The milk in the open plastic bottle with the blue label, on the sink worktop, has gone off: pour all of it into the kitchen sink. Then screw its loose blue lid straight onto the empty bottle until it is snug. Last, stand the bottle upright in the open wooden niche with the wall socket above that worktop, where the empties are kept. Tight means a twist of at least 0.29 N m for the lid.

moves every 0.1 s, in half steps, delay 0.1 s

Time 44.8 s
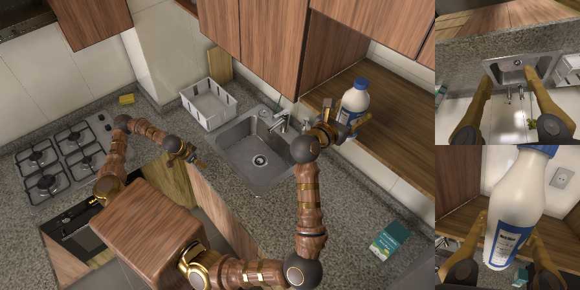C552 R582664404574512566566500425065e530704304 L454782448535591523435506575061e371745473

R578506564
R571510559
R555514548
R537518533
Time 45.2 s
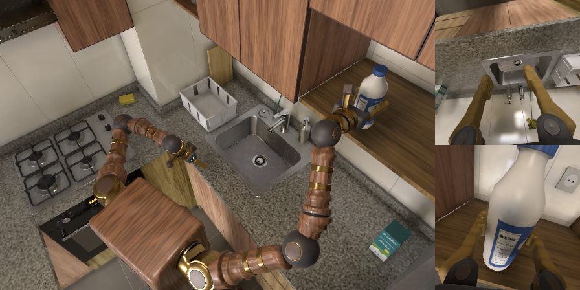C552 R597665415574512566566500425065e531702316 L454782448535591523435506575061e371745473

R520518518
R505516505
R498510498
hold
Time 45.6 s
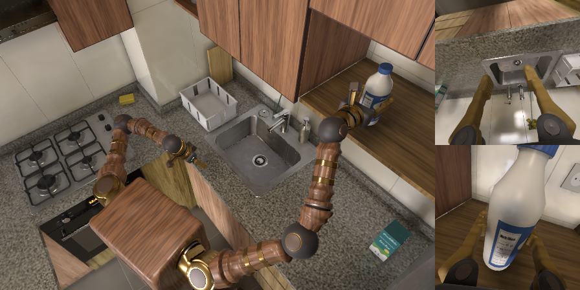C552 R601668419575511566566500425065e531703322 L454782448535591523435506576061e371745473

hold
R493502495500498502500
R493504495
R495508495
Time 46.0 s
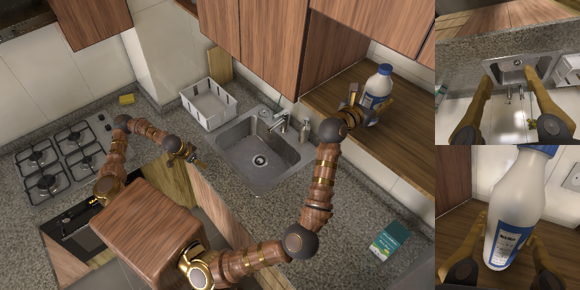C552 R601669419574512566567500425065e532703321 L454782448535591523435506575061e371745473

R495512495
R495514497
R495514497
R495512497
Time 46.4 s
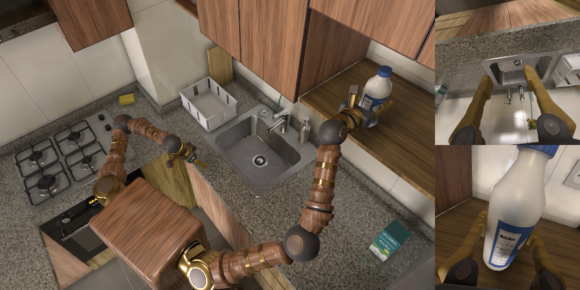C552 R601670419574512566567500426065e532704320 L454782448535591523435506575061e371745473

R495512495
R495500495 L498500498
L498500498
hold
